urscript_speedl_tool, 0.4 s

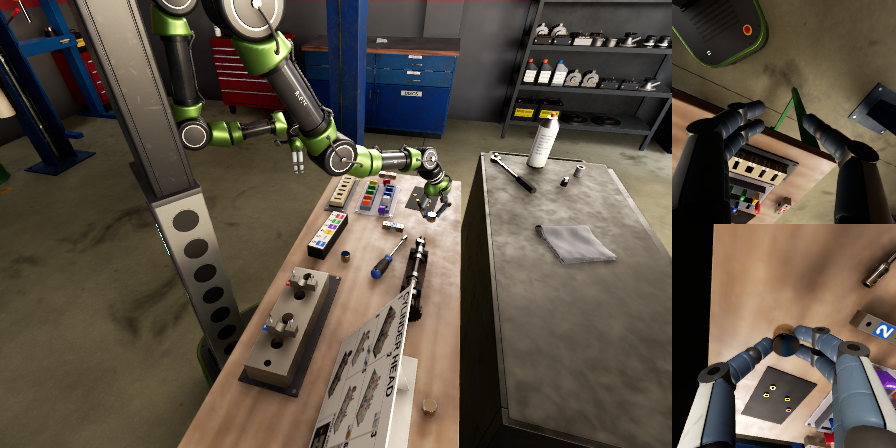R 324 738 984, 0 100 0, -99 0 -14, 20, tips 0 -19 145, 12 19 146, -12 18 146. L -172 695 1273, 0 100 0, -11 0 99, 41, tips 0 30 146, 12 -29 147, -12 -29 147. Base. Camera 1599, -2 62 79, 100 2 0

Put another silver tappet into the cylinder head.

speedl(in_tool([0.003, -0.001, 0.001, 0.00, 0.00, 0.00]), a=5) # right
rq_move(244) # right
set_thumb([0.000, 0.000, 0.000]) # right
set_index([0.000, 0.000, 0.000]) # right
set_middle([0.000, 0.000, 0.000]) # right
speedl(in_tool([-0.002, -0.003, -0.001, 0.00, 0.00, 0.00]), a=5) # left
rq_move(171) # left
set_thumb([0.000, 0.000, 0.000]) # left
set_index([0.000, 0.000, 0.000]) # left
set_middle([0.000, 0.000, 0.000]) # left
set_base([-0.159, -0.160, 0.306])
